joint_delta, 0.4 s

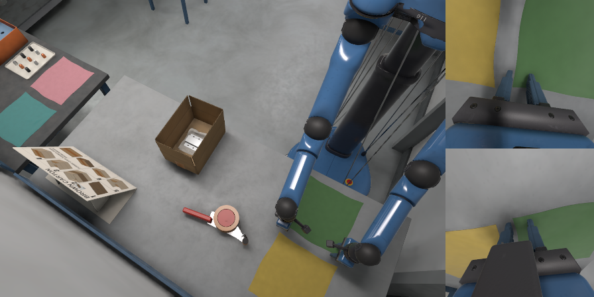R joints -5 44 41 10 -86 95, 659 -128 17, -4 17 -98, -100 2 5, 32. L joints -8 49 30 10 -81 96, 667 88 18, -5 -17 -98, -100 2 5, 31. Torso joints 697. Base. Camera 963 -202 1239, -35 -25 -90, -50 87 -5

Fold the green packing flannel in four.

R499500498500503500500 L500503489500508498500 B500500500
